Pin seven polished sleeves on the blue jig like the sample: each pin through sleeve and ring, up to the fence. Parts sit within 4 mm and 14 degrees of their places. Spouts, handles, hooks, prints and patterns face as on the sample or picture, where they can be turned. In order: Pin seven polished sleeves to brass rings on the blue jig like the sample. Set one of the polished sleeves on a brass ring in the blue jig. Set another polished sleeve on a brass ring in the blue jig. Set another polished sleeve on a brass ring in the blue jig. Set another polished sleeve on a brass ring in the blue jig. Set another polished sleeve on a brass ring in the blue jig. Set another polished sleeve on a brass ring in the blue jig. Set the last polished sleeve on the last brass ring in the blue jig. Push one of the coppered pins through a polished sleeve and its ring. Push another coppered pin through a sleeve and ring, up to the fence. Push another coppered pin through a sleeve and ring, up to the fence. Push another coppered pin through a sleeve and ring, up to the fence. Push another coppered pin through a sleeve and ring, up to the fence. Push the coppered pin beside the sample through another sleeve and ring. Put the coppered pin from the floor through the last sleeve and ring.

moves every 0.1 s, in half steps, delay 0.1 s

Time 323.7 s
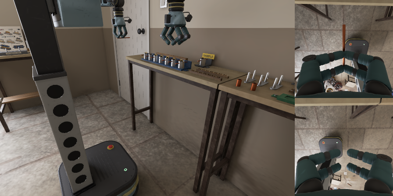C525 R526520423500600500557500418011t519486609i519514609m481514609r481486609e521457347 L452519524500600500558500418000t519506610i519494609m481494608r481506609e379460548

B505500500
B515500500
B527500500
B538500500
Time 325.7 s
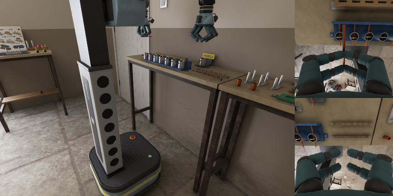C525 R565520451499600500558500418011t519486609i519514609m481514609r481486609e560457375 L491519552500600500558500418000t519506610i519494609m481494608r481506609e418460575

hold
hold
hold
L499490493
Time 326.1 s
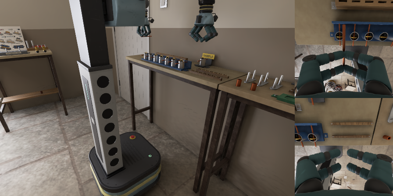C525 R565520451500600500558500418011t519486609i519514609m481514609r481486609e560457375 L491519552500600500558500418000t519506610i519494609m481494608r481506609e418460575

L499478484
L499460462
L499452436
L504470415
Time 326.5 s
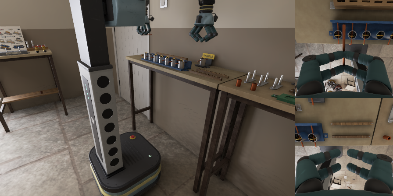C525 R565520451500600500558500418011t519486609i519514609m481514609r481486609e560457375 L491515549500600500558500418000t519506610i519494609m481494608r481506609e419459575

L508500400
L512538393
L516566391
L522584394e617526500
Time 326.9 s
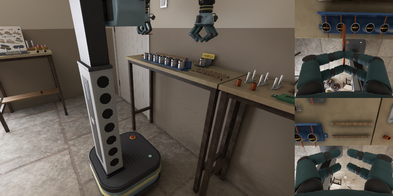C525 R565520451500600500558500418011t519486609i519514609m481514609r481486609e560457375 L493516532500600501558500418000t519506610i519494609m481494608r481506609e429458577

Re500498500 L526594398e623532488
L532598404499502499500
L533600411
L532598427
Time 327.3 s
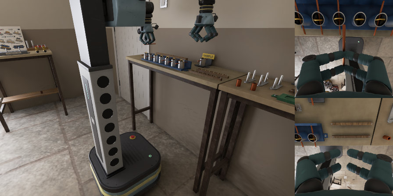C525 R565520451500600500558500418011t519486609i519514609m481514609r481486609e560457375 L498531516499600500557501418000t519506610i519494609m481494608r481506609e449463576

L524598445499500499500
L514590466
L506578483
L500556494i500513490r500487488
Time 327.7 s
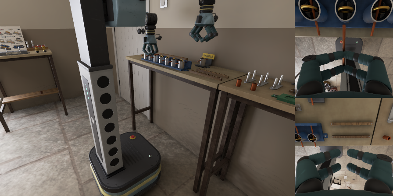C525 R565520451500600500558500418011t519486609i519514609m481514609r481486609e560457375 L502547507499600500557501418000t519506610i519494609m481494608r481506609e463472571

L497534500
L499516501
hold
hold
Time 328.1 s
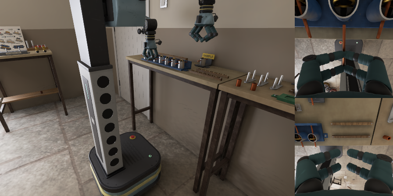C525 R565520451500600500558500418011t519486609i519514609m481514609r481486609e560457375 L502553507500600500557500418000t519506610i519494609m481494608r481506609e464476569

L497500500
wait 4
L496500499
hold
hold
hold
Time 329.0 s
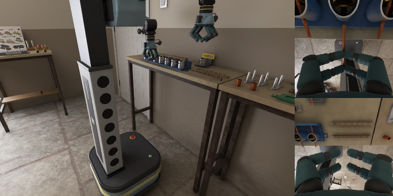C525 R565520451500600500558500418011t519486609i519514609m481514609r481486609e560457375 L502553507500600500557500418000t519506610i519494609m481494608r481506609e464476569

hold
L499498501
L501494504
L504492507
L507494507
L508498509
